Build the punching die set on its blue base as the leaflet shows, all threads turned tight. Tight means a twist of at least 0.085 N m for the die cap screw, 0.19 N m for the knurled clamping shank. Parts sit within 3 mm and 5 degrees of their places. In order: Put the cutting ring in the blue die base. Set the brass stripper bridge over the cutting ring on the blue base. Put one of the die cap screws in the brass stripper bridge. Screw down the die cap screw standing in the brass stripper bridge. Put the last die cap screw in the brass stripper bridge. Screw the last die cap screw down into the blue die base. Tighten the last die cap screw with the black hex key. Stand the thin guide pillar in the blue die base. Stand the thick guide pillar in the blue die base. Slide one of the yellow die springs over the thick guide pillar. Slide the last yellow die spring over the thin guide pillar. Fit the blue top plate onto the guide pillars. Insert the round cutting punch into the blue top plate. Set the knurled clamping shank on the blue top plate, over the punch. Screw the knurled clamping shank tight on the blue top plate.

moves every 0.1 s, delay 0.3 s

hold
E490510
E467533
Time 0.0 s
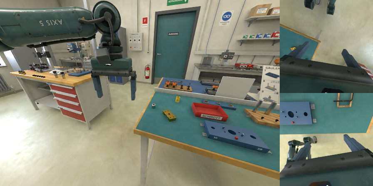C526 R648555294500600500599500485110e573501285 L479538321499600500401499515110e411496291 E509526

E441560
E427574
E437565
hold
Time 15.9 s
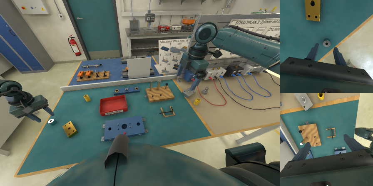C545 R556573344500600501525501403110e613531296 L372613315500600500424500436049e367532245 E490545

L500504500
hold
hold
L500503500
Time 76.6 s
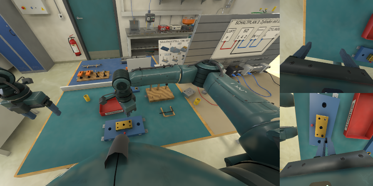C545 R481603313500600500439500580009e555545321 L392593307500600500599500517095e366529237 E490545

hold
hold
hold
hold
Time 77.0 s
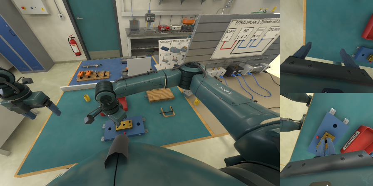C545 R471607303501600500418501557009e544547320 L392593307500600500599500517095e366529237 E490545

R500502500
R500504501
R499505501
R499505501
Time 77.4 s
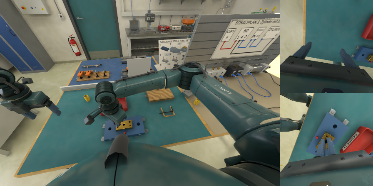C545 R471607303500600500418500557009e544547321 L392593307500600500599500517095e366529237 E490545

R500505500
R500505500
R500504500
hold
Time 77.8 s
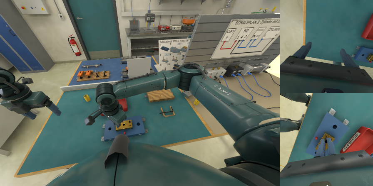C545 R471609303500600500418500557009e544548320 L392593307500600500599500517095e366529237 E490545

hold
R500502500
hold
hold
R499502499
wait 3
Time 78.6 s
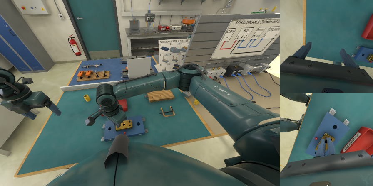C545 R471610304500600500418500557009e544548320 L392593307500600500599500517095e366529237 E490545

hold
R500506500
R500512500
R500513500
R500508500
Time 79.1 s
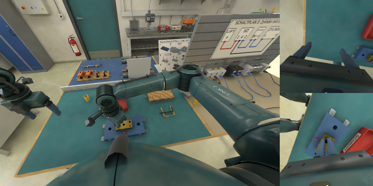C545 R471610303500600500418500557009e543548320 L392593307500600500599500517095e366529237 E490545

R500504500
hold
hold
R500500500500522500500
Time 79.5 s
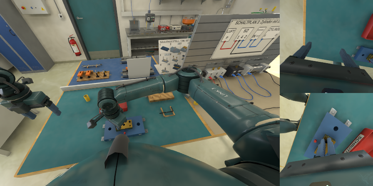C545 R471615303500600500418500557009e543551320 L392593307500600500599500517095e366529237 E490545

R500500501500544500500
R500500501500554500500
R500500501500555500500e501506499
R500500501500554500500
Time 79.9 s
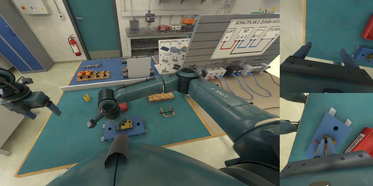C545 R471615303500600500425500566009e543552320 L392593307500600500599500517095e366529237 E490545

R500500502500554500500
R500500502500555500500
R500500502500555501500
R501500502500555501500e504508498
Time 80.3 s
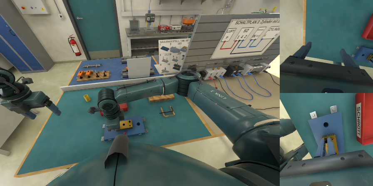C545 R471615303500600500493500600009e544555319 L392593307500600500599500517095e366529237 E490545

R501500502500554500500
R501501502500555500500
R501501502500555500500
R502501502500555500500
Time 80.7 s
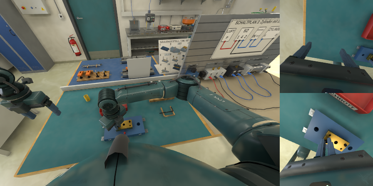C545 R471615303499600500566501575009e545559318 L392593307500600500599500517095e366529237 E490545

R502501502500554500500e501511496
R502501502500555500500
R502501501500555500500
R502501501500555499500
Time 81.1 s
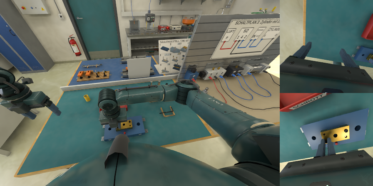C545 R471615303499600500600501507009e545564316 L392593307500600500599500517095e366529237 E490545

R503501501500551499500e500512494
R503501501500533499500
R503501501500513499500
hold
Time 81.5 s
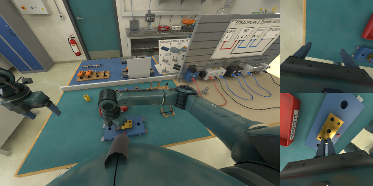C545 R471615303499600500575500434009e545570314 L392593307500600500599500517095e366529237 E490545

hold
R502501501500500499510
R502501501500500499508
hold
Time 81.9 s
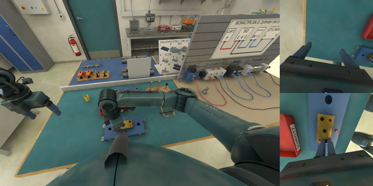C545 R471615303499600500552500415009e545572313 L392594307500600500599500517095e366529237 E490545

hold
R500499499500495500500
R500499500501477500500
R500500500501457500500
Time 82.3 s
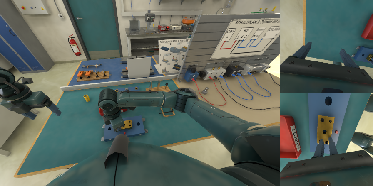C545 R471615304500600500552500414017e545572313 L392593307500600500599500517095e366529237 E490545

R500500500500446500500e501483508
R500500499499444500500
R500500500500444500500
R500500500500444500500
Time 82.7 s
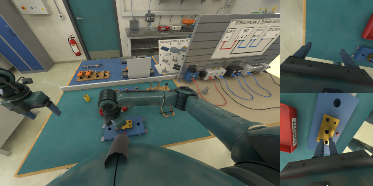C545 R471615304500600501576500435017e545570314 L392593307500600500599500517095e366529237 E490545

R500500500500444500500
R500500500500444500500
R500500500500444500500e500485505
R500500500500444500500
